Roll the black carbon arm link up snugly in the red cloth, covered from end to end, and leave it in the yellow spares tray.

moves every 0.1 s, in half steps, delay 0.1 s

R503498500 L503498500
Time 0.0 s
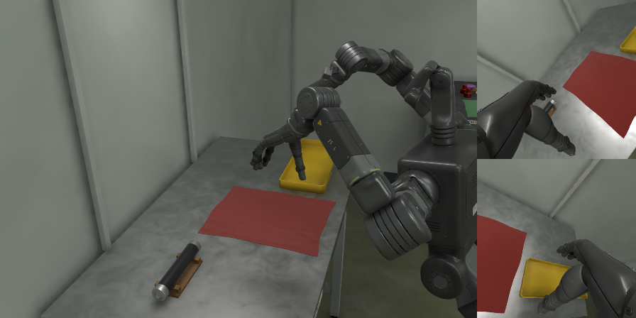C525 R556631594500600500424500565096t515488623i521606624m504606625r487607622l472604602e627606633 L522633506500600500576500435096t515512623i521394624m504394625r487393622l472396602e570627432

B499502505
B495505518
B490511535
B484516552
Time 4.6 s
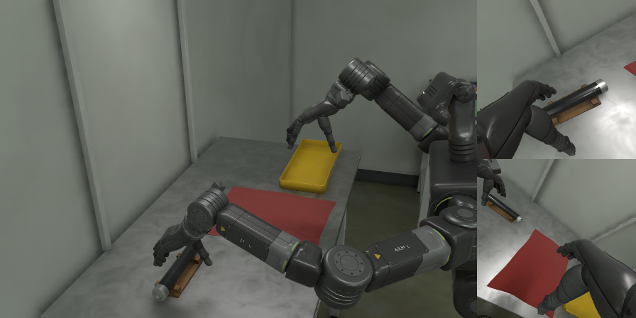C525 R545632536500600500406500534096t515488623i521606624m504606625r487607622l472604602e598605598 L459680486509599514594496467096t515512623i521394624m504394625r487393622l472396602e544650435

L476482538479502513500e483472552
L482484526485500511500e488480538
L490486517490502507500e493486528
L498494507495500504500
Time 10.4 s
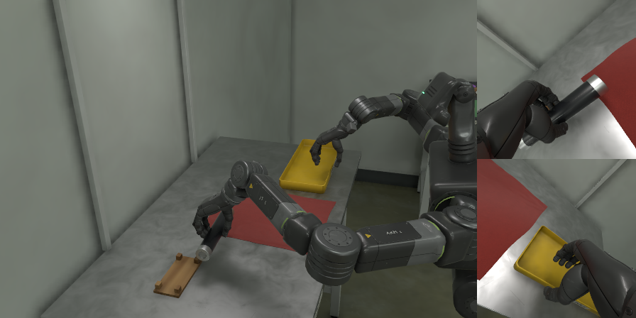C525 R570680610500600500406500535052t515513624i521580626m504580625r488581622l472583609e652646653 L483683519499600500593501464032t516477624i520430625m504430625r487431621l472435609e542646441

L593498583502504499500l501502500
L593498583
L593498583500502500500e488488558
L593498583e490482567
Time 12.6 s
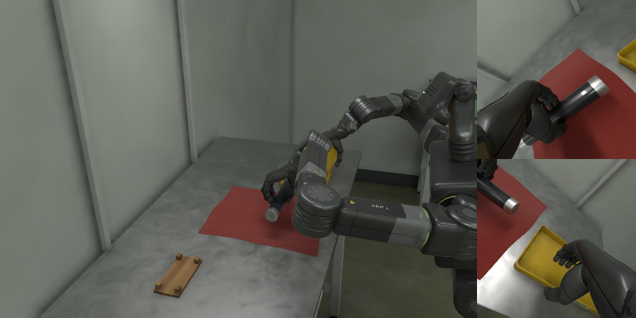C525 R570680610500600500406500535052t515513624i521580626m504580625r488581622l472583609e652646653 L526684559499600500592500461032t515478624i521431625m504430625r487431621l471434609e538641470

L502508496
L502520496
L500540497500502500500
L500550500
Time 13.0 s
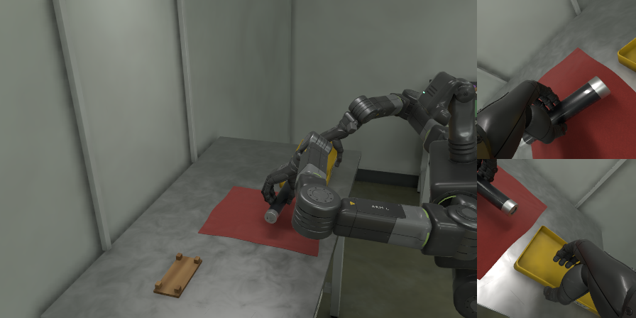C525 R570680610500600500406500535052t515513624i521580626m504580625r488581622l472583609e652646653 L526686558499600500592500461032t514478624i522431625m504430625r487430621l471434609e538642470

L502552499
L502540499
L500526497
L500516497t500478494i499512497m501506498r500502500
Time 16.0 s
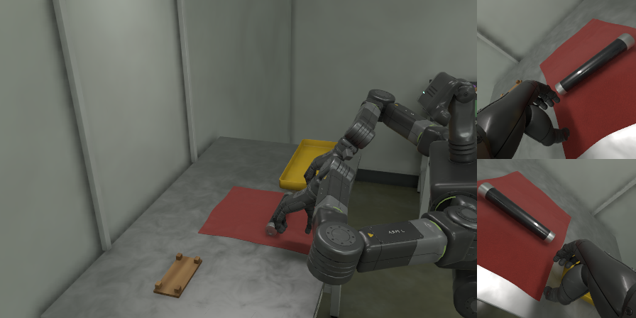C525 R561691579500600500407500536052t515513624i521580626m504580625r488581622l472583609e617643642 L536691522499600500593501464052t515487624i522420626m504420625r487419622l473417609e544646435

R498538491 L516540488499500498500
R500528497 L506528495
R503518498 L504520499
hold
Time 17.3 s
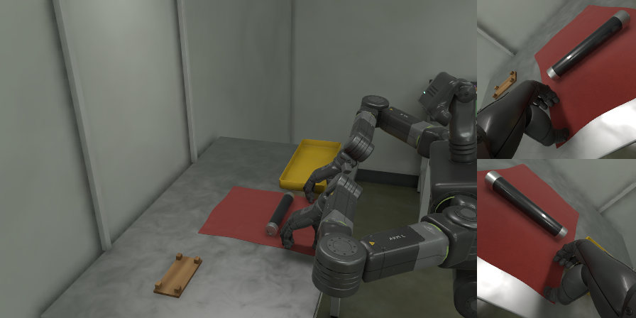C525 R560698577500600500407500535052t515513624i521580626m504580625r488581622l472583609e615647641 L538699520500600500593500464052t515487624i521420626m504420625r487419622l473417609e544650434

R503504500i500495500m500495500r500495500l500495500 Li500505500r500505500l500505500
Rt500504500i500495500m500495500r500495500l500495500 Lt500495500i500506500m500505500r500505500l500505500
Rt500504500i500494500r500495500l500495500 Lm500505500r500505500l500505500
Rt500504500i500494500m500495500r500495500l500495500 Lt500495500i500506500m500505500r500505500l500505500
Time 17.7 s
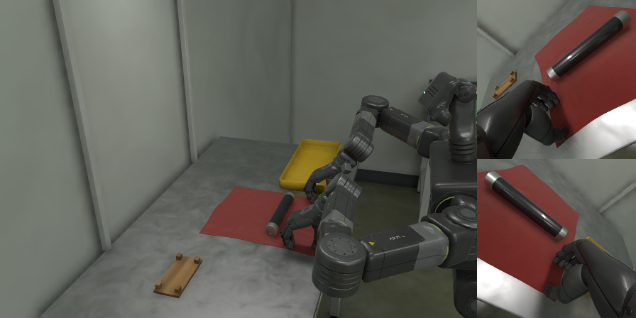C525 R560698577500600500407500535043t515518624i521576626m504575625r488575622l472576609e615647642 L538698520500600500593500464045t515485624i521424626m504425625r487426622l473424609e544650434

Rt500504500i500494500m500495500r500495500l500495500 Lt500495500i500506500m500505500r500505500l500505500
R503504500t500505500i500494500m500496500r500495500l500495500 Lt501495500i500507500m500505500r500505500l500505500
Rt500505500i500493500m500495500r500495500l500495500 Lt501495500i500507499m500505500r500505500l500505500
Rt500505500i500493499m500495500r500495500l500495500 Lt501495500i500507499m500505500r500505500l500505500
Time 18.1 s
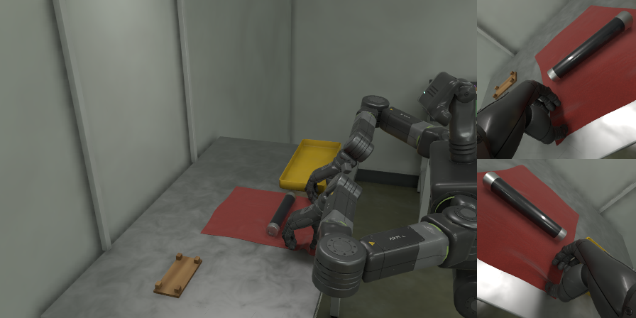C525 R560698577500600500406500535032t515522625i521570626m504568625r488567622l472569609e615647642 L538698520499600500593501464034t515480624i521430626m504433625r487433622l473431609e544650434

Rt500505500i500492499m500495500r500495500l500495500 Lt500494500i500507500m500505500r500505500l500505500
Rt500505500i500493500m500495500r500495500l500495500 Lm500505500r500505500l500505500
Rt500506500i500495500m500495500r500495500l500495500 Lt500494500i500505500m500505500r500505500l500505500
Rt500506500i500494500m500495500r500495500l501495500 Lt500494500i500507500m500505500r500505500l500505500
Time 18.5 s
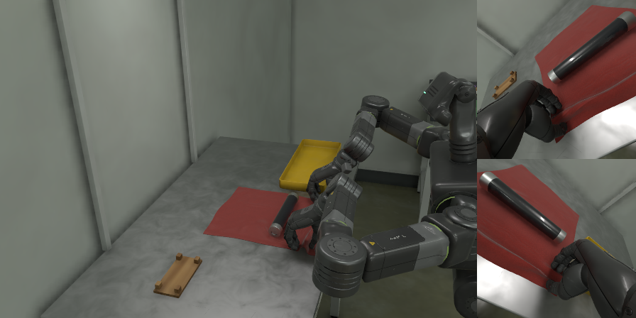C525 R560698577500600499407501535020t515527625i521562626m504562625r488561622l472562609e615647642 L538698520500600500593500464023t514476625i521436626m504439625r487439622l473438609e544650434

Rt500506499i500493499m500495500r500494500l501495500 Lt501493500i500507500m500505500r500505500l500505500
Rt500506499i500494499m500495500r500494500l500495500 Lt501493500i500507499m500505500r500505500l500505500
Rt500506500i500494500m500495500r500494500l500495500 Lt500494500i500508499m500505500r500505500l500505500
Ri500495500m500495500r500494500l500495500 Lt500494500i500507500m500505500r500506500l500505500
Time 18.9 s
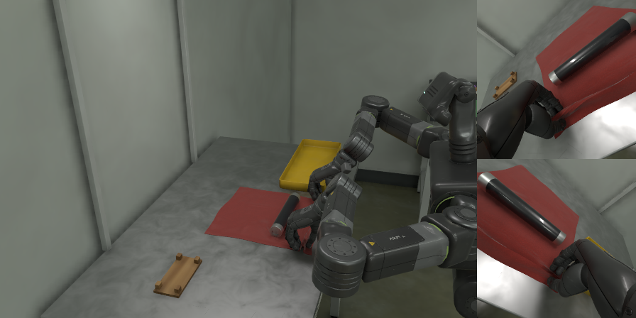C525 R560698577500600499407501535009t515532624i521556625m504556625r488554622l472557609e615647642 L538698520499600500593501464011t515469625i521442626m504445625r487445622l473443609e544650434

Rt500506500i500494499m500495500r500494500l500495500 Lt500493500i500506500m500505500r500506500l500505500
Rt500506500i500493499m500495500l500495500 Lt500493499i500507498m500505500l500505500
Rt500507500m500495500 Lt500492499m500504500
Rt500504499i500498500m500499500 Lt501489497i500506498m500502499
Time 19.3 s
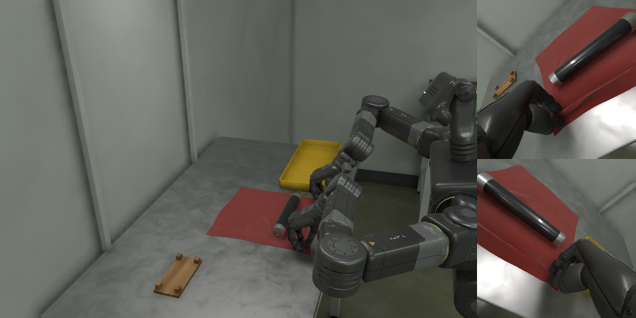C525 R560698577500600499406501535000t515537625i522551626m504550626r488547622l472550609e616646642 L538698520500600500593500464000t515465625i521451625m504451626r487452622l473450609e544650434

Rt501514496i499493498m500496498 Lt502480493i499509496m501505497
Rt502522492i498488496m501493497 Lt503473489i498513494m501507496
Rt502527489i498486494m501492496 Lt503474490
hold
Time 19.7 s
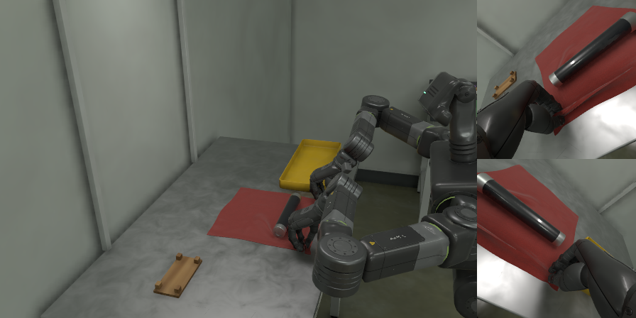C525 R560698577500600499406501535000t515537626i521550626m504549626r488547622l472548609e615647642 L539698520500600500593500464000t515463625i523451625m504451626r487453622l473451609e544650434

hold
hold
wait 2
R500500500 L500502500
R500492500 L499494498
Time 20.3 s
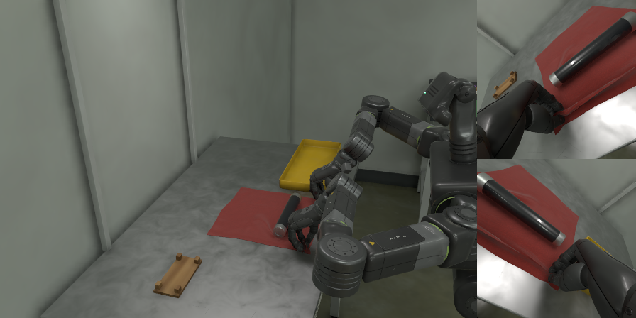C525 R560698577501600499406501535000t515538625i521551626m504550626r488547622l472548609e615646642 L539698520500600500593500464000t515462625i524452625m504451625r487453622l473451609e544650434

R497478502 L496482501
R497462502 L494464502
R497456502e505470496 L497456502
R498462501 L498460501
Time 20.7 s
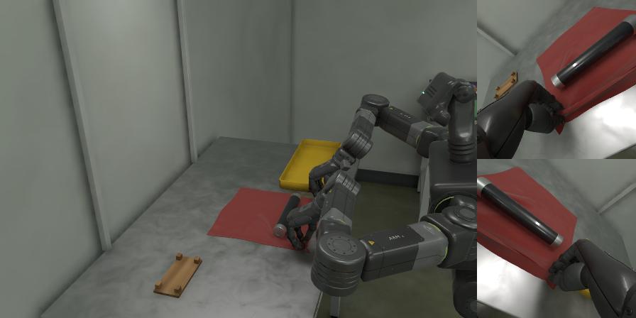C525 R559694578501600499406501535000t515538625i521551626m504550626r488547622l472548609e616643641 L537695520500600500593500464000t516462625i525451625m504451625r487453622l473451609e544647434

R498476501 L500476500
hold
L500496500
hold
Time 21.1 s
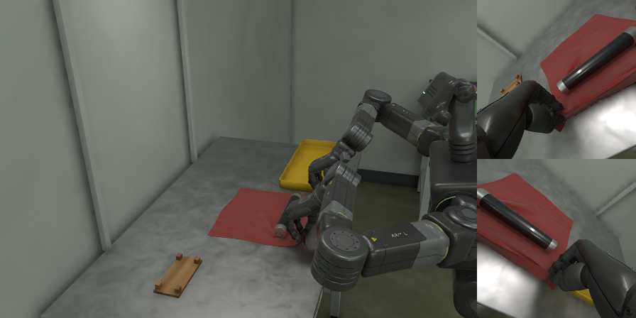C525 R559690578501600499407501535000t515538625i521551626m504550626r488547622l472548609e616641641 L537691521500600500593500464000t516462625i525451625m504451625r487453622l473451609e544646434

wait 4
R501500502
hold
hold
R503498500
hold
R500496500 L500498500
R492492503 L492494503
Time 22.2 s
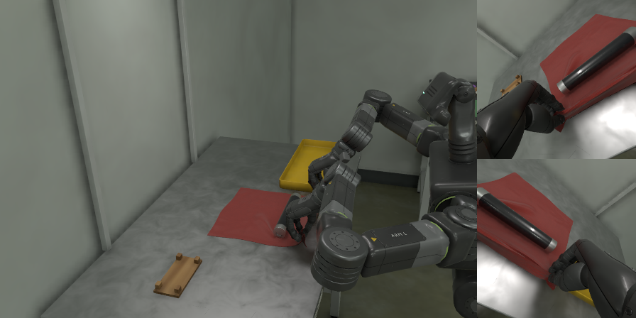C525 R559690578501600499407501535000t515538625i521551626m504550626r488547622l472548609e617641641 L537691521500600500593500464000t516462625i525451625m504451625r487453622l473451609e544646434

R483488507 L482488506
R468482514 L465480510
R454480519 L452478516e498486511
R445482523 L443482520
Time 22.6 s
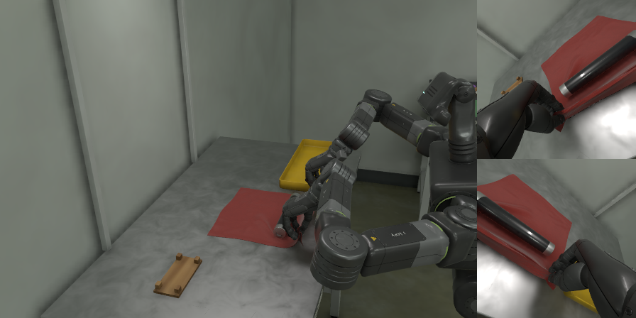C525 R555688580501600499406501535000t515538625i521551626m504550626r488547622l472548609e616641641 L532688522500600500593500464000t516462625i525451625m504451625r487453622l473451609e544645435

R441490524 L441490521
R441496524 L442496523
R443502524 L444502521
R449506522 L448506521
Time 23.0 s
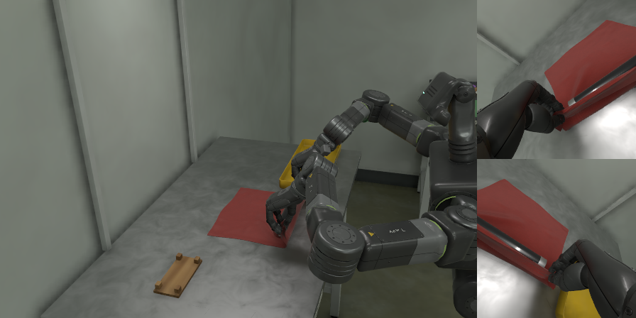C525 R543686584501600499406501535000t515538625i521551626m504550626r488547622l472548609e613642639 L521687527500600499593499464000t516462625i525451625m504451625r487453622l473451609e543645439

R457512519 L455512516
R462518516 L462518513
R469522513 L468524511
R477526509 L476528508
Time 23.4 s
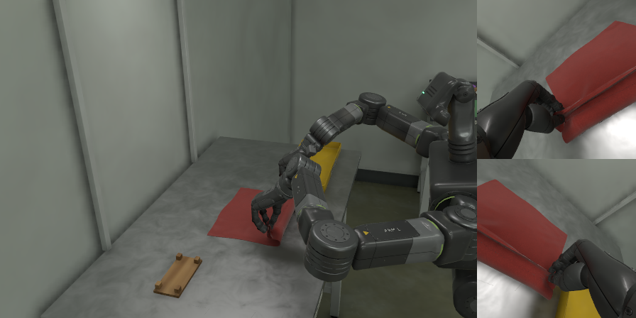C525 R534689588501600499406501535000t515538625i521551626m504549626r488547622l472548609e611644638 L512689530500600500593500464000t516461625i525451625m504451625r487453622l473451609e541647442

R485530506 L484530505
R494532505 L494532502e498510501
R501532502 L502532499
R507524500 L505524496
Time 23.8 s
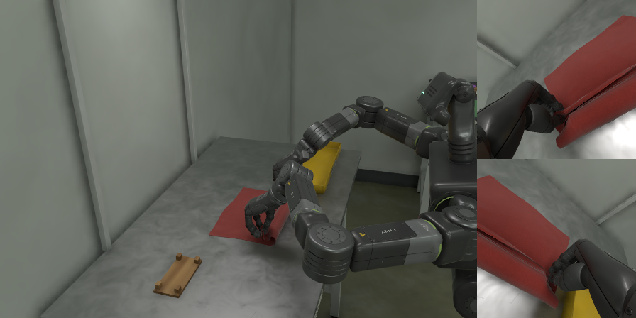C525 R531695589501600499406501535000t515539625i521551626m504549626r488547622l472548609e610647638 L509695531500600500593500464000t516461625i525451625m504451625r487453622l473451609e541649443

R506516498l500501500 L505516496i495512495l500499500
R506508498t502517493i499492497m500498498r499505500l499505500 Lt501484494i496507497m500501498r500496500l499495500
Rt501502497i500505499m499508499r499513500l499513501 Lt500499498i498495500m500491500r500489501l498490501
Rt500491499i500514500m500516500r500516500l501513500 L503502498t500509499i500486500m500488499r500485501l499485500
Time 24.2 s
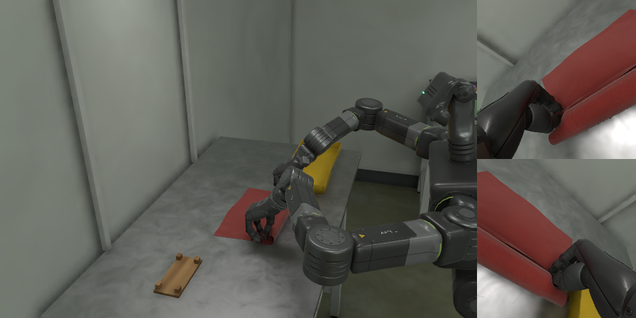C525 R532698588501600499406501535000t515539625i521552626m504550625r487550622l472552609e610648638 L510698531500600500593500464000t515461625i522450625m504450625r487450622l472448609e541650443

Rt500488500i500513499r501510500l501511500 Lt501510500i499483500m500485500r501491499
Rt499486501r501508500l501507499 Lt500512501r500492499
R502498499t499490501i500503500m500502500l500505500 L504500499t500510501i499494500m500495501l501495500
Rt499493500l500503500 Li500499500r500496500
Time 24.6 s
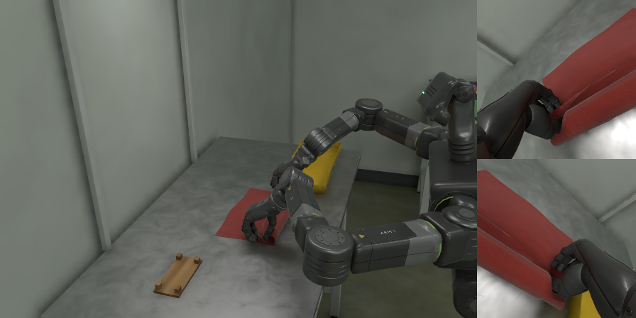C525 R532698589501600499407501535022t515529624i521566625m504565626r488564622l472566609e610648638 L509698531500600500593500464021t515470624i521434625m504434625r487436621l472435609e541650442

Rt499495500 Lt499506500
Ri500499500 Li500501500m500501500
Rt500499501 Lt499503501
Li500502500r500502500l500502500
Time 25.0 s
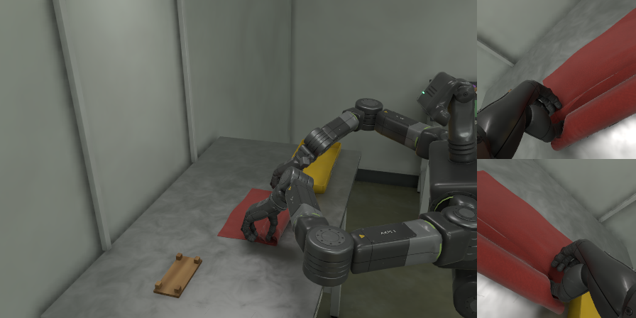C525 R532698589501600499407501535026t515524624i521565626m504565626r488566622l472568609e610648638 L510698531500600500593500464025t515474624i521434626m504434625r488434621l473432609e541650442

Rt500501501 Lt501491498i500506498m500503499r500506500l500506500
Lt501482495i500510497m500505498r500507500l500506500
Rt499501501 Lt500499500i500498500m500499500r500498500l500498500
Rt499501500 Lt499506503r500495500l500495500
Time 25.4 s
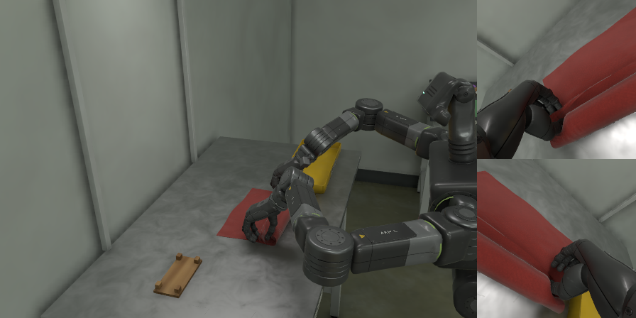C525 R532698589501600499407501535025t515526625i521565625m504565626r488566622l472568609e610648638 L510698531500600500593500464007t516463621i521442623m504438624r488440621l473437609e541650442

Rt500502500 Lt499509503
Lt499507502
R501494502 L502494499
R500486503t500501500 L499486498t500505501
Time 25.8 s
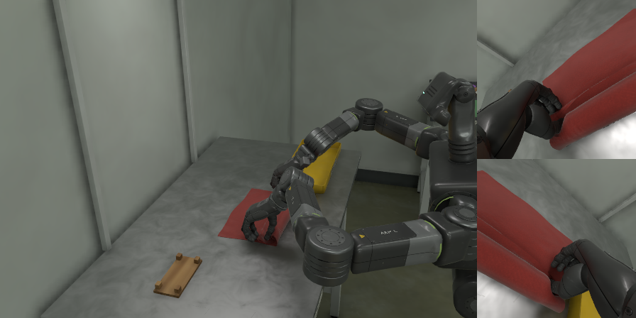C525 R532698589501600499406501535023t515527625i521565625m504565626r488566622l472568609e610648638 L510698531500600500593500464020t515470624i521435625m504435625r488434622l473432609e541650442

R497466510 L494466495t500505500
R497442517t500501500r500499500 L488442491t500501500
R501428529501500502500t500495500i500505500m500505500r500505500l500505500 L498432494504500505500t500498499
R505430544501500504500t500489500i500511500m500511500r500511500l500511500 L518436501505500511500
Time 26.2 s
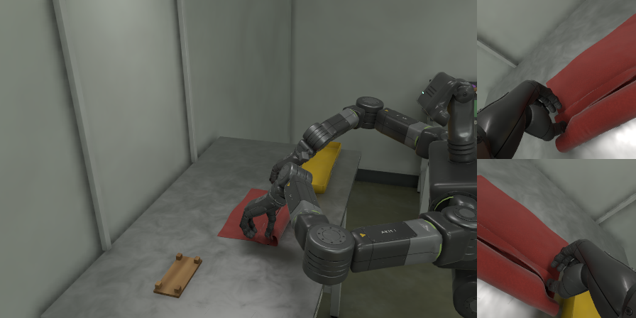C525 R531691591501600499407501535022t515528625i521565626m504566626r488566622l472568609e612644639 L508691530500600500593500464024t515474625i521435625m504435625r488434622l473432609e541647442

R507446560503500508500t500486500i500514500m500514500r500514500l500514500 L548458522510498517500t500498500
R506466572504500512500 L576482546515498527500e494490522
R507482577505500514500 L596502563518498531500
R506486580505500514500 L604508570519500533500
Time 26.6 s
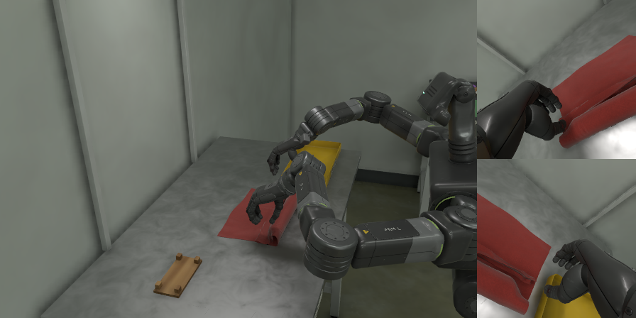C525 R532682602495600501407495535050t515514625i521579626m504580626r488580622l472582609e620643644 L517685535487599507593515466022t515472625i521435625m504435625r488434622l473432609e541645445

R506488580505500514500e552506524 L604512570521498532500
R505488578505500514500 L603512569521498532500
R504490566505500511500 L588510559519498529500e490512612
R504490549503500508500 L568506545513500521500e498508591
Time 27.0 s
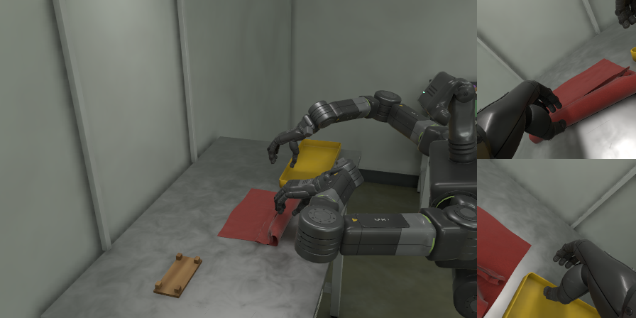C525 R532680618487599505407486535052t515513625i521580626m504580626r488581622l472583609e630645648 L536687549466592520587539470022t515472625i521435625m504435625r488434622l473432609e537648464

R502492526502500506500 L539504526507500512500
R502496509
R500498497 L504500499501500502500
hold
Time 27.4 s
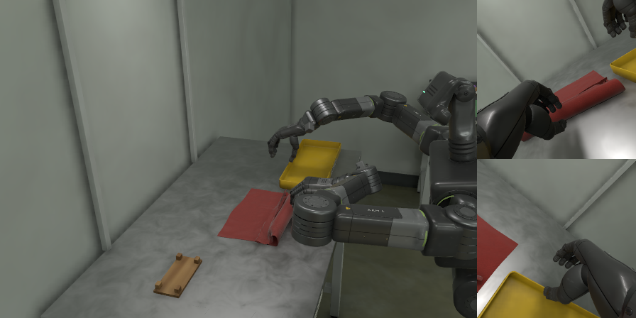C525 R532679623483598506408482535052t515513625i521580626m504580626r488581622l472583609e633645649 L542687554459588524584547472022t515472625i521435625m504435625r488434622l473432609e538648472

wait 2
L500498497
hold
R502496496
hold
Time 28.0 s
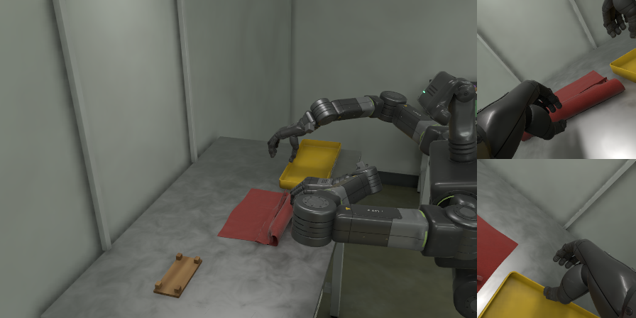C525 R532679623483598506408482535052t515513625i521580626m504580626r488581622l472583609e633645649 L542687554459588524584547472022t515472625i521435625m504435625r488434622l473432609e538648472

hold
R500496497
hold
Lt501500500i500498501
Lt518494500i501485502m500493502r500498500
Lt541475490i502459497m500477505r499483503l498494500
Lt548456475i504437481m500445499r497463501l494481498
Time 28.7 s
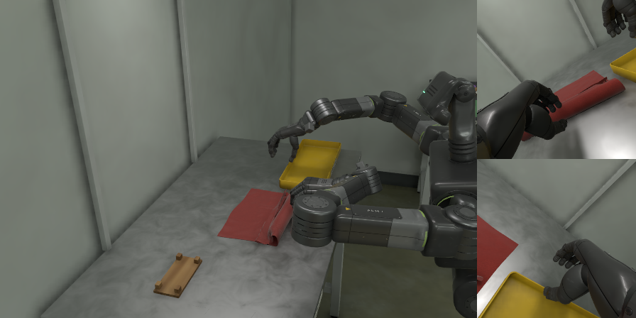C525 R532679623483598506408482535052t515513625i521580626m504580626r488581622l472583609e633645649 L542687554459588524584547472026t527468625i522425627m504430627r488432622l473432609e538648472

Lt530445460i504443472m501425478r496439486l490461489
Lt501448459i503468479m501446476r497445477l490457479
Lt492469473m501475481l494469480
Lt487485489i501495494m500493493r499489491
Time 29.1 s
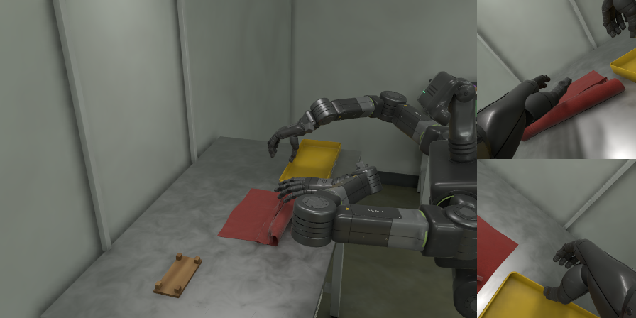C525 R532679623483598506408482535052t515513625i521580626m504580626r488581622l472583609e633645649 L542687554459588524584547472037t569411585i526362603m504356612r483372612l463393599e538648472

Lt492495499m500494494r499494494l499494494
L502502499t497498500i500497497r499495495
L502516499t498499499
L502536499t499500500r500498498
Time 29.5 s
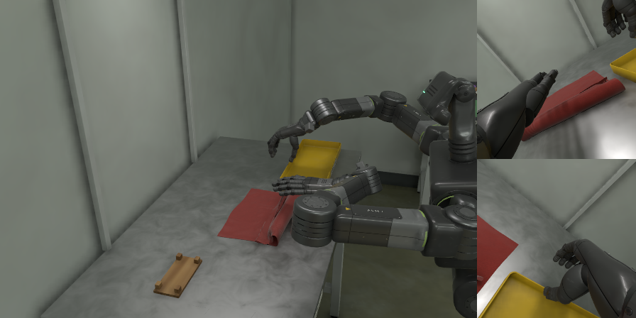C525 R532679623483598506408482535052t515513625i521580626m504580626r488581622l472583609e633645649 L542687554459588524584547472029t557397575i527357597m504347603r482357599l460378586e538648472

L500560500t499500500e498534507
L500578500e499544508
L502580499e500544510
L503566500
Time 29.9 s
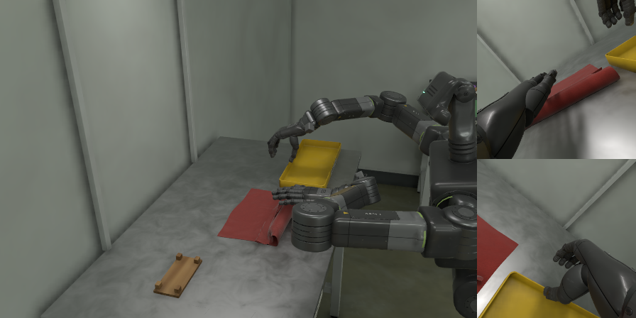C525 R532679623483598506408483535052t515513625i521580626m504580626r488581622l472583609e633645649 L542700555459588524584547472030t556396574i527356597m504347602r482355597l460377585e537656473

L502546499
L497526500
L485514503
L468506511
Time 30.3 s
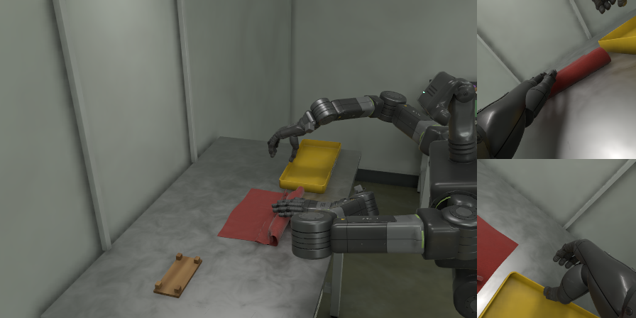C525 R533679623483598506408482535052t515513625i521580626m504580626r488581622l472583609e633645649 L542708555458587524583548472030t556396574i527356597m504347602r482355597l460374581e537660474

L441504521e497492482
L419502528l500505507e497486482
R500498497 L406500531l500506507e498486487
L403502534l500506507e498492491
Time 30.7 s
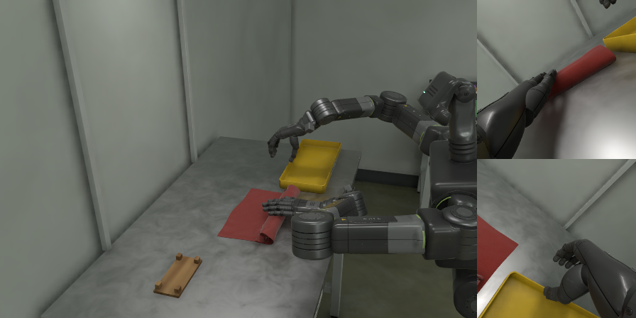C525 R532679623483598506408482535052t515513625i521580626m504580626r488581622l472583609e633646649 L530708560457587524583548472029t556396573i527356597m504347602r482355597l460375582e537658472

L403504534t500500502l500505505e500498497
L400506533t499501503e501500504
L400508533l500500499e501502514
L400506533t498501503l500497497e501504522
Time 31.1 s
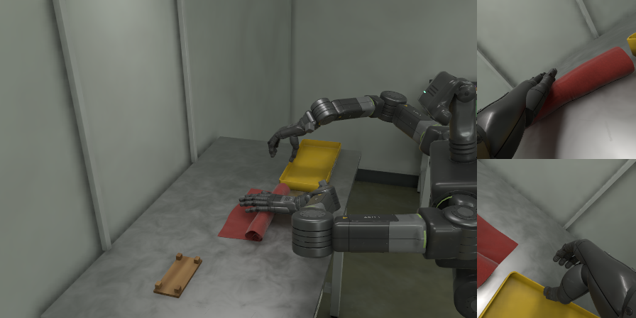C525 R532679623483598506408482535052t515513625i521580626m504580626r488581622l472583609e633645649 L512707567458588524584547472029t556396573i527356597m504347602r482355597l460381589e537657473

L402506532t500501502e502506526
L408506530l500498498e504508529
L426510524e504510529
L449506515t501500500
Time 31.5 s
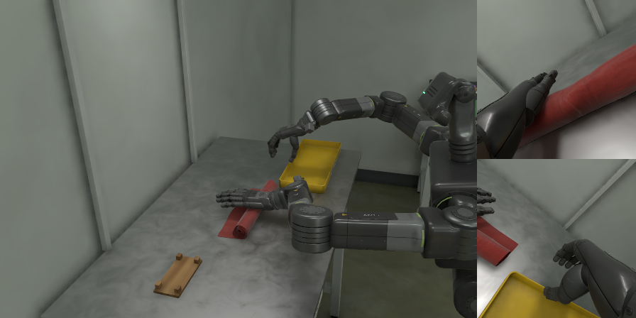C525 R532679623483598506408482535052t515513625i521580626m504580626r488581622l472583609e633645649 L494707574459588524584546472030t556397576i527356597m504347602r482355597l460378585e538657478

L476498505
L496486498t499499500
L519474489t497499500
L540464480
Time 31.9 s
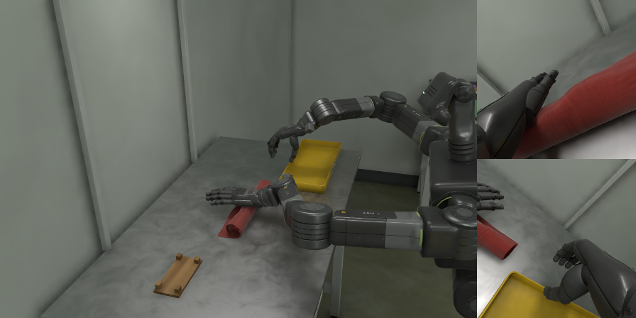C525 R532679623484598506408483535052t515513625i521580626m504580626r488581622l472583609e633646649 L490706575460589523584546472030t556397575i527356597m504347602r482355597l460377585e538656479

L569470472t500500499e497480472
L587484466t501500499e497484472
L596498462e498492474
L592502462e499498478
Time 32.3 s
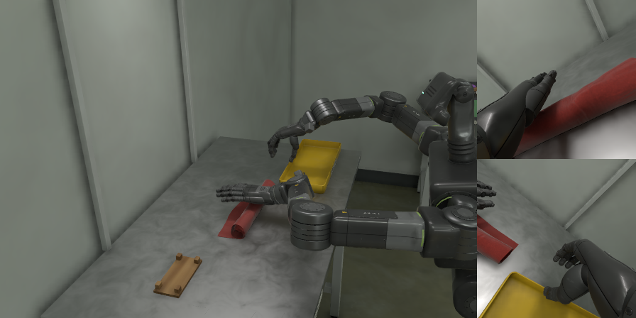C525 R532679623483598506408482535052t515513625i521580626m504580626r488581622l472583609e633646649 L503701570458588524584547472030t555396575i527356597m504347602r482355597l460377585e537653473

L575502470e500500490
L553502478
L528500487
hold
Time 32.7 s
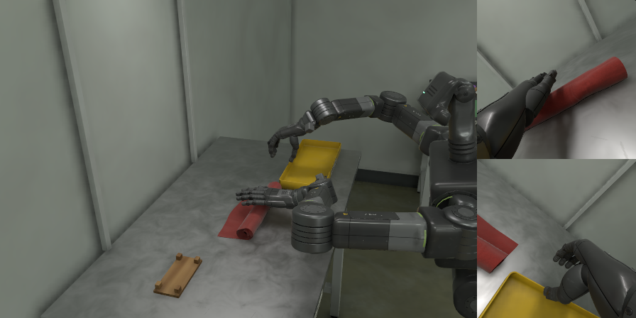C525 R532679623483598506408482535052t515513625i521580626m504580626r488581622l472583609e633645649 L516702565458588524584547472030t555396574i527356597m504347602r482355597l460377585e537654471

hold
hold
hold
hold
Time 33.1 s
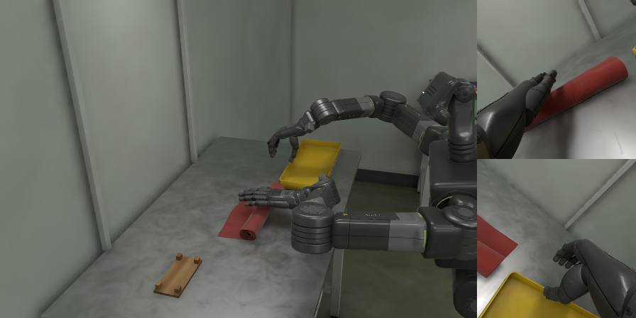C525 R532679623483598506408482535052t515513625i521580626m504580626r488581622l472583609e633645649 L517702565459588524584547472030t555396574i527356597m504347602r482355597l460377585e537654471

L514500492
L531502485500502500500
L551504475e500502493
L560508471e499504496
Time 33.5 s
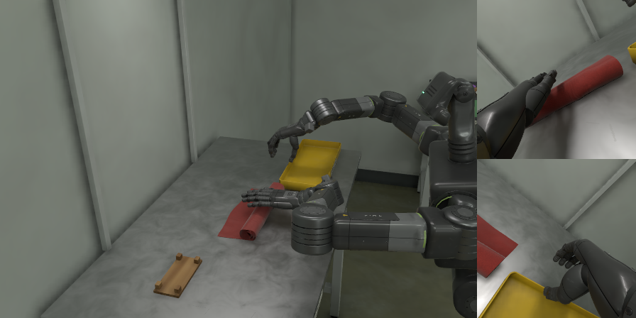C525 R532679623483598506408482535052t515513625i521580626m504580626r488581622l472583609e633645649 L520702563459588524584547472030t555396574i527356597m504347602r482355597l460377585e537654471

L551516475e500510500
L534526482e500518503
L516526491
L506524495
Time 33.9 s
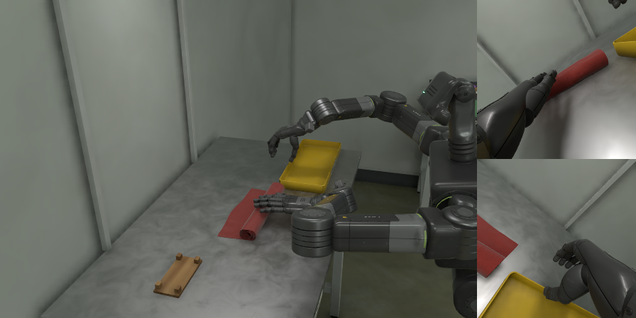C525 R532679623483598506408482535052t515513625i521580626m504580626r488581622l472583609e633645649 L529707559459588524583547472030t555396574i527356597m504347602r482354596l460377585e537656470

L488512504
L472506509r500503503
L447504519r500504505e499496498
L426504527i500502501e500494503
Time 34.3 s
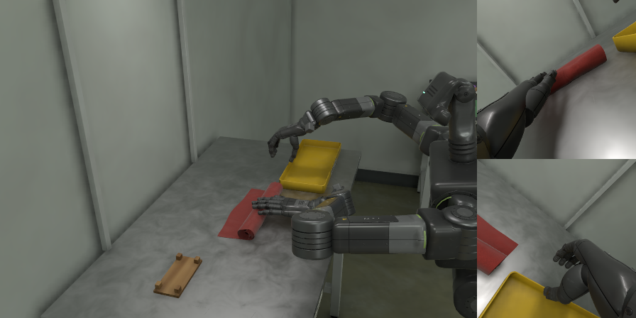C525 R533679623483598506408482535052t515513625i521580626m504580626r488581622l472583609e633645649 L526708560458587524583548472030t555396574i527356596m504346602r483353595l460376583e537658471

L412504532r500503504l500503504e500496507
L409504535e502502509
L410504534i500499500l500505507e501504512
L409506532r499500500l500505506e501506519
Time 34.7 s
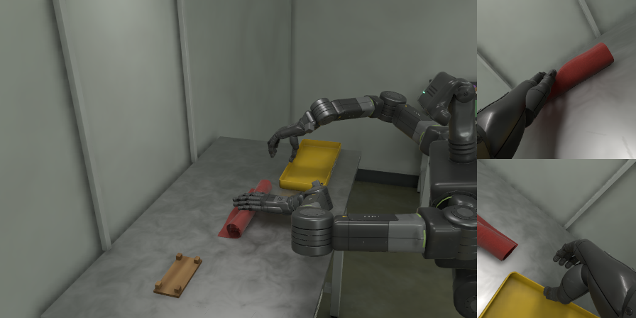C525 R532679623483598506408482535052t515513625i521580626m504580626r488581622l472583609e633645649 L507707568458587524583548471029t555395573i526357597m504346602r483357599l460375583e537656473

L409508532r500499498l500505505e502506526
L409506532t500501502e504508532
L409506532i500500499r500499499l500500499e506510538
L408508533t500502503l500497498e508512548
